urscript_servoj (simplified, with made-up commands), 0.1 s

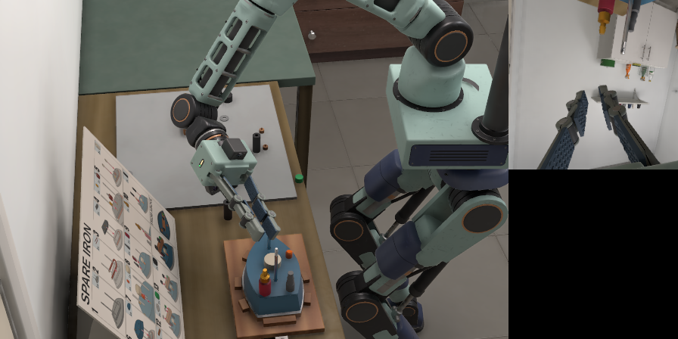R joints -17 49 8 95 77 80 14, 393 451 997, -44 88 -18, -79 -48 -39, 22. Torso joints 320. Base. Camera 420 1418 1988, -1 -75 -66, -100 1 1
servoj([-0.3029, 0.8496, 0.1310, 1.6564, 1.3384, 1.3926, 0.2523])
rq_move(215)
set_torso([0.320])
set_base([0.000, 0.000, 0.0000])

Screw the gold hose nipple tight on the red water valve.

servoj([-0.3285, 0.8010, 0.1164, 1.6661, 1.2884, 1.3193, 0.1131])
